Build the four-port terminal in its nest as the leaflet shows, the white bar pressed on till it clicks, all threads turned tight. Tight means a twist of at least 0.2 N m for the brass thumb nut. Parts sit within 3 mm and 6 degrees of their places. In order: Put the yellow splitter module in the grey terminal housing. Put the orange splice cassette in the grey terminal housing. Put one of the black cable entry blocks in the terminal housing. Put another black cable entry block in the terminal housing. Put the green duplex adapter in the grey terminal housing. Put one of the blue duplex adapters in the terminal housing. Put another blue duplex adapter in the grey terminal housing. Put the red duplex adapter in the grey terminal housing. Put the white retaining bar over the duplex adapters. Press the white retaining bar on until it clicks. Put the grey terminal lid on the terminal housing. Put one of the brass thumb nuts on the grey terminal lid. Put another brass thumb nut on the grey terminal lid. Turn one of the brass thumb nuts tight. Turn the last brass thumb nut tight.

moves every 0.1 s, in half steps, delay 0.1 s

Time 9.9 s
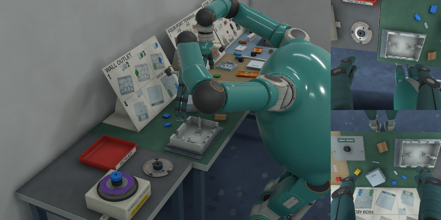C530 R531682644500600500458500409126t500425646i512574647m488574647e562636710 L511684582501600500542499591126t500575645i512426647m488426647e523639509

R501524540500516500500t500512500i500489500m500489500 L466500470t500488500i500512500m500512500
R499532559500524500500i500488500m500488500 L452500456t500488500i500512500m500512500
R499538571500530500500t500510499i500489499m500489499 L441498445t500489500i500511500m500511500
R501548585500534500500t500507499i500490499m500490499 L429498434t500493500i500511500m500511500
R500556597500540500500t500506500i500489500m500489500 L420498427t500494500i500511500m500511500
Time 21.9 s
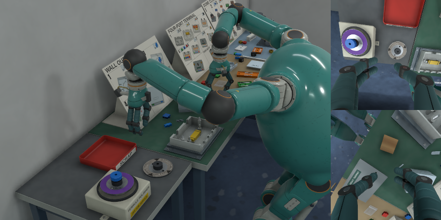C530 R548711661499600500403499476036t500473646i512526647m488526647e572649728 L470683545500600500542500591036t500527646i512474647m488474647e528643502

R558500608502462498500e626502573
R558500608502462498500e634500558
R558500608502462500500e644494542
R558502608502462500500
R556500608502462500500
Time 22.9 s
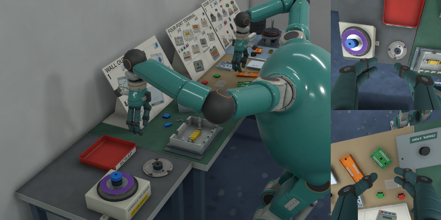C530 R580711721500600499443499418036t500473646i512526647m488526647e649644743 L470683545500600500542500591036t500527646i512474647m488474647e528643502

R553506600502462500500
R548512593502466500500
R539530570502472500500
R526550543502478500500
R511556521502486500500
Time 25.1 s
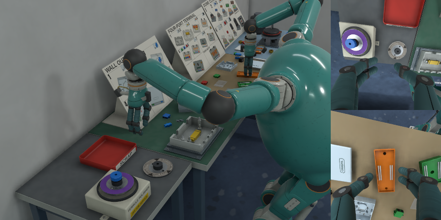C530 R594729745500600499474499403056t500463646i512536647m488536647e661641737 L470683545500600500542500591036t500527646i512474647m488474647e528643502

R500510500
R500508500
R500508500
R498506500
R498504500
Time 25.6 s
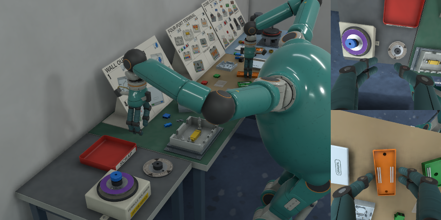C530 R594732745500600499474499403056t500463646i512536647m488536647e660642737 L470683545500600500542500591036t500527646i512474647m488474647e528643502

R500504500
R502504500
R500500500
hold
R500500500
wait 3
Rt500503500i500497500m500497500
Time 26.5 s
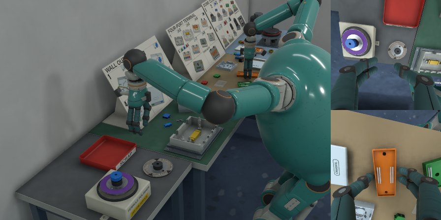C530 R593733745500600499474499403056t500463646i512536647m488536647e660642737 L470683545500600500542500591036t500527646i512474647m488474647e528643502

Rt500505500i500495500m500495500
Rt500505500m500495500
Rt500505500i500495500m500495500
Rt500506500i500495500m500495500
Ri500495500m500495500
Rt500501500i500495500m500499500
Rt500503499i500498499m500497499
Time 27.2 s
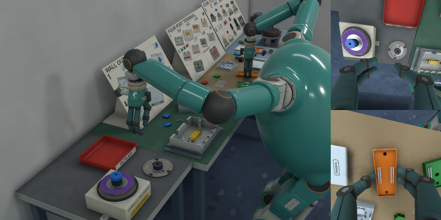C530 R593733745500600499474499403043t500469646i512530647m488529647e660642737 L470683545500600500542500591036t500527646i512474647m488474647e528643502

Rt500507498i500495499m500495499
Rt500511497i500493498m500492498
R500498500m500493498
R500482500m500492498
R500460500
R500440498
R498426496500496500500
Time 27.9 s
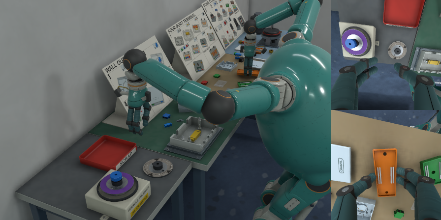C530 R594729745500600499474499403042t500470645i512529647m488529647e662641736 L470683545500600500542500591036t500527646i512474647m488474647e528643502

R485426474500488500500
R467434444500478500500
R453460415500474498500
R445486398500472500500
R442500392498472500500
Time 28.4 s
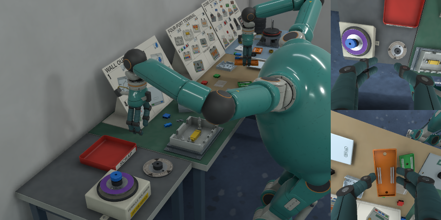C530 R587711734500600500488500401042t500470645i512529647m488529647e661641737 L470683545500600500542500591036t500527646i512474647m488474647e528643502

R442500392498472500500
R440500391498472500500
R440500391498472500500e367528531
R442500390500472500500e357520518
R442500390500470500500e347518501
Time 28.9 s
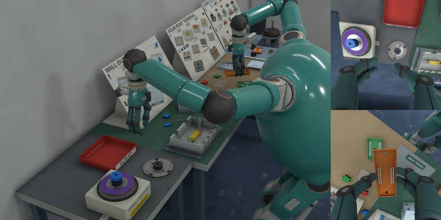C530 R571711704500600500515500401042t500470645i512529647m488529647e632648747 L470683545500600500542500591036t500527646i512474647m488474647e528643502

R442500390498472500500e344522481
R442500392498472500500e350518465
R442502392500472500500e354512446
R442500390500472502500e367506434
R442500390498470502500e379506421
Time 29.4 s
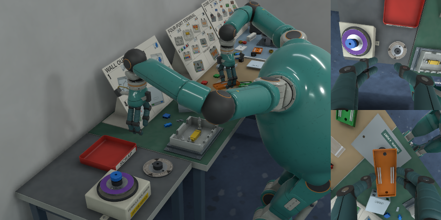C530 R555711674500600500541500409042t500470645i512529647m488529647e589652740 L470683545500600500542500591036t500527646i512474647m488474647e528643502

R442500392498470500500
R444500392500472500500
R442500392500472502500
R442500392500472502500
R442500392498472502500e440500397
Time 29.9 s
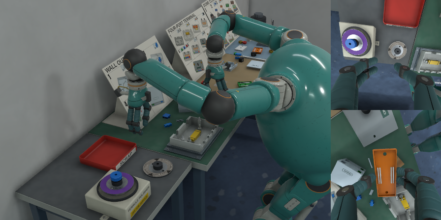C530 R539711645501600501564500424042t500470645i512529647m488529647e560654715 L470683545500600500542500591036t500527646i512474647m488474647e528643502

R444500394498472502500e453496397
R445500398500474502500
R450502408500476500500
R455504417498478500500
R461512434498480502500
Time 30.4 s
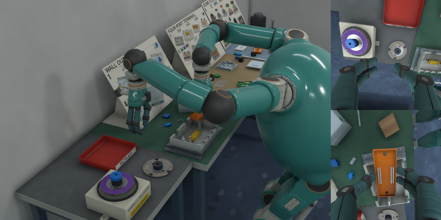C530 R524711616501600501582500442042t500470645i512529647m488529647e547655686 L470683545500600500542500591036t500527646i512474647m488474647e528643502

R470524451498484502500
R482532470498490502500
R490534485
R495526495500498502500
R500516498
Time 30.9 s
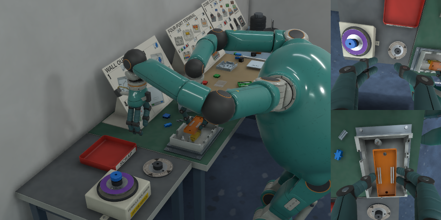C530 R517718604500600500588500453042t500470645i512529647m488529647e544660673 L470683545500600500542500591036t500527646i512474647m488474647e528643502

R500508500
hold
hold
hold
R498502500498500498500
R498504500
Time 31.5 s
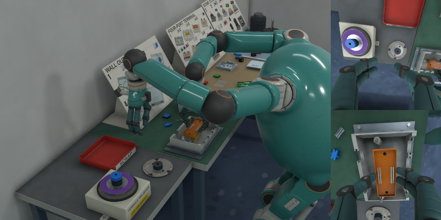C530 R517720604500600501588500453042t500470645i512529647m488529647e544661673 L470683545500600500542500591036t500527646i512474647m488474647e528643502

R498506500
R500506500
R500506500
R500508500e500498498
R500510500e500498498
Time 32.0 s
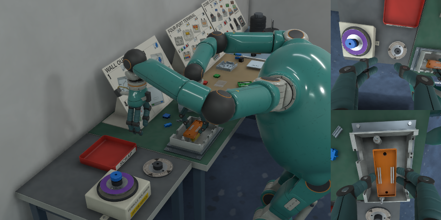C530 R517722604501600499588499453042t500470645i512529647m488529647e544662673 L470683545500600500542500591036t500527646i512474647m488474647e528643502

R500508500
R500508500
R500508500
R500510500
R500510500
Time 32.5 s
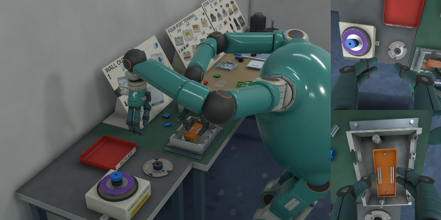C530 R516724604501600500588499453042t500470645i512529647m488529647e544663673 L470683545500600500542500591036t500527646i512474647m488474647e528643502

R500508500
R500508500
R500506500
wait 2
Rt500506499i500496499m500496499
Rt500501500i500499500m500499500
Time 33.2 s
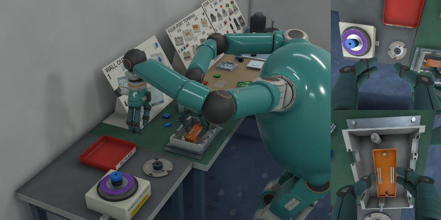C530 R516726604501600499588499453042t500470645i512529646m488529646e544664673 L470683545500600500542500591036t500527646i512474647m488474647e528643502

Rt500499500i500501500m500501500
Rt500497500i500503500m500502500
Rt500496500i500504500m500504500
Rt500496500i500504500m500504500
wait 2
R500492500
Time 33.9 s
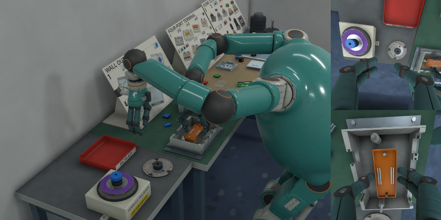C530 R517727604501600500588499453052t500465646i512534646m488533646e544664673 L470683545500600500542500591036t500527646i512474647m488474647e528643502

R500470500m500501500
R503448506500502500500
R508434519500512500500
R515438542500526500500
R530462577500542500500e514468581
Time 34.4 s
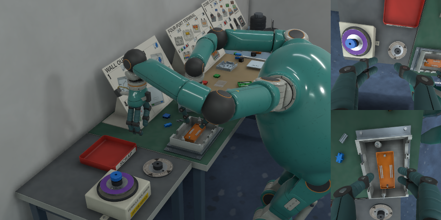C530 R518713608500600500583500445052t500465646i512534646m488534646e545657678 L470683545500600500542500591036t500527646i512474647m488474647e528643502

R539484602500554500500
R545494613500560500500
R547498617500562500500
R549502619502562500500e557488614
R547500617502562500500
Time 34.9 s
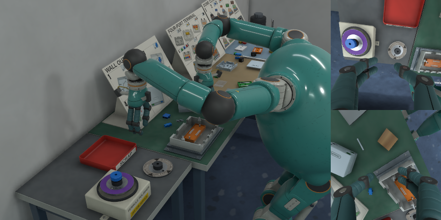C530 R529711636498600500547501412053t500465646i512534646m488534646e552654703 L470683545500600500542500591036t500527646i512474647m488474647e528643502

R547500617500562500500
R547502617500562500500
R547500617500562502500
R547500617500562502500e609488583
R547500617500562502500e618486572
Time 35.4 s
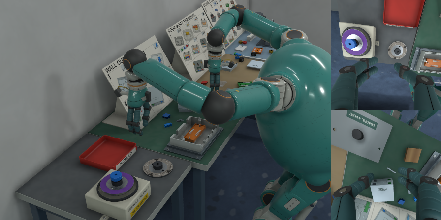C530 R542711668496600501489501401053t500465646i512534646m488534646e575652731 L470683545500600500542500591036t500527646i512474647m488474647e528643502

R547500617500562502500e625490561
R545500617500560502500e629492548
R545500617500560502500e631490534
R545500617500562502500
R547502617500562502500
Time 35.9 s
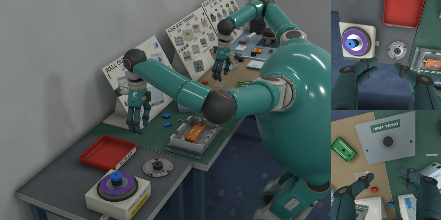C530 R555711700495600503436499424053t500465646i512534646m488534646e610649747 L470683545500600500542500591036t500527646i512474647m488474647e529643502

R547500617501560504500
R545500617499560504500
R545500617499562504500
R547500617501562504500
R547500617501562504500
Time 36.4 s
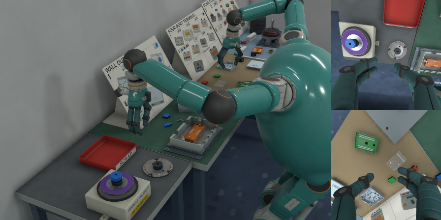C530 R568711733494600505404495473053t500465646i512534646m488534646e642646745 L470683545500600500542500591036t500527646i512474647m488474647e528643502

R547500617499560504500
R547500617499560504500
R547500617499560504500e529500488
R547500617499562506500
R545500613501560506500
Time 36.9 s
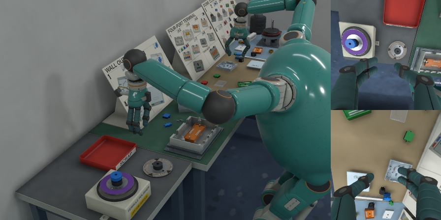C530 R582711768492599506407490536053t500465646i512534646m488534646e656643740 L470683545500600500542500591036t500527646i512474647m488474647e528643502

R544502607501556504500
R538512592499550504500
R529530573499542504500
R520544550500532502500
R509550525
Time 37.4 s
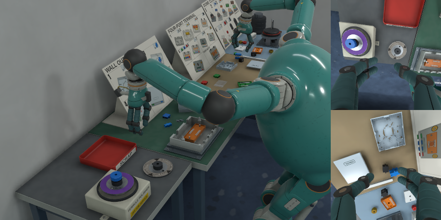C530 R591716790492599508430488571053t500465646i512534646m488534646e655644741 L470683545500600500542500591036t500527646i512474647m488474647e528643502

R503546508
R500536502
R500524500
hold
hold
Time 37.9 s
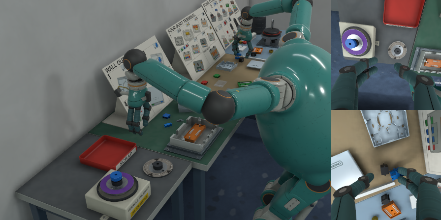C530 R592725792492599509433488573052t500465646i512534646m488534646e652646742 L470683545500600500542500591036t500527646i512474647m488474647e528643502

hold
R498506498500498500500t500503500i500498500m500498501
R498508498500496500500t500511500i500489500m500490500
R498512496498494500500t500503500i500498500m500499501
R498516496t500506499i500496500m500495500
R497520494t500508497i500494498m500490499
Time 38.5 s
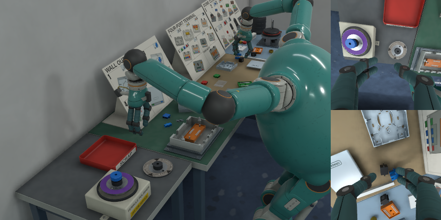C530 R592725792490599510431486571043t500471646i512529647m488533646e653645742 L470683544500600500542500591036t500527646i512474647m488474647e528643502

R497524494t500509498i500492499
R499528494
R501530492t500504500m500491501
R501534490t500503500i500497500m500490501
R503536490
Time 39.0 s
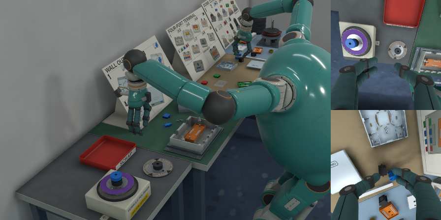C530 R591726793489599512432484571030t500479644i512522645m488530644e653645742 L470684544500600500542500591036t500527646i512474647m488474647e528643502

R503538490t500502499i500497499m500489501
R503540490t500502499
R503540490
R504542487t500501500i500499500
hold
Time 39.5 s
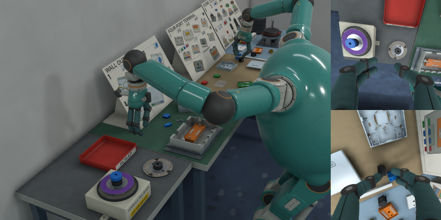C530 R591726793488598514432482571024t500483643i512519645m488529643e653645742 L470684544500600500542500591036t500527646i512474647m488474647e528643502

R504540487
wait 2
R505532489t500499501i500501501m500491503
R507522491t500492502i500507502m500497504
R507516491t500484503i500513502m500502504
R505508493t500483502i500515501m500504503
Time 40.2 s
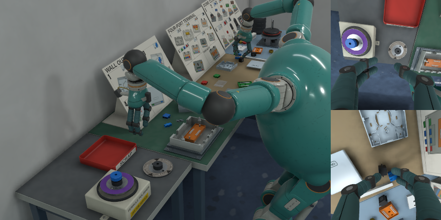C530 R591726793489599512432484571034t500477645i512524646m488531645e653645742 L470684544500600500542500591036t500527646i512474647m488474647e528643502

R503500496i500511500m500504502
R502494498m500503502
R500484500
R498478500m500500501
R500486500m500499500
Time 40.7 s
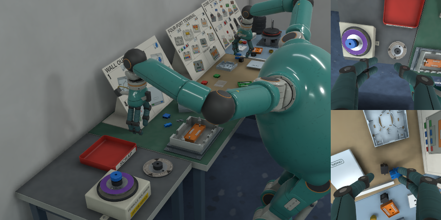C530 R592722792491599509431487571053t500465646i512534647m488536647e653645742 L470683545500600500542500591036t500527646i512474647m488474647e528643502

R500496500
Rm500499499
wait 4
R500502500
hold
hold
R491502521498500496500t500494500i500506500m500506500
R483502542493500493500
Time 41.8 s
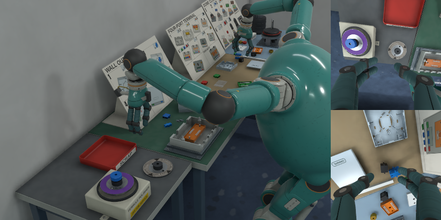C530 R592722792491599509431488571053t500465646i512534647m488534646e653645742 L470683545500600500542500591036t500527646i512474647m488474647e528643502

R487504542493500491500i500505500
R496504531493500491500
R501506520493500491500
R501510510495500493500
R501520504498500496500
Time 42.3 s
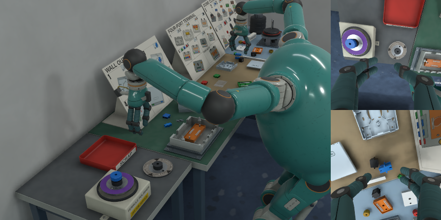C530 R590723801499600501430498572064t500459646i512540647m488540646e641651747 L470683545500600500542500591036t500527646i512474647m488474647e528643502

R502528502
R502532500
R500530500
R498526500
R500520498
